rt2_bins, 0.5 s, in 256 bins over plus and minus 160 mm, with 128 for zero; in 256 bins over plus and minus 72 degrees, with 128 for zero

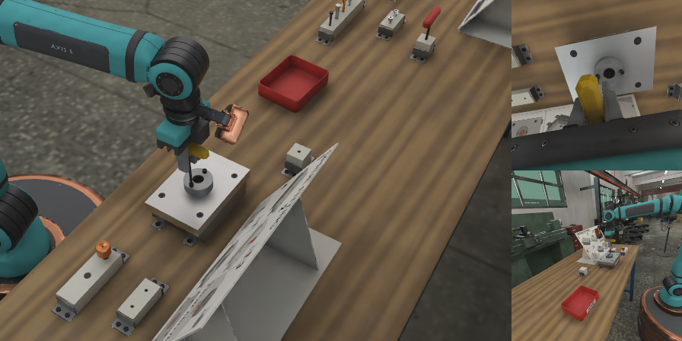R 469 318 151, 1 0 -100, -43 91 0, 17. Camera 1228 -81 1041, -55 41 -73, 58 81 2

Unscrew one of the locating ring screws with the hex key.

0 131 128 128 128 128 230 253
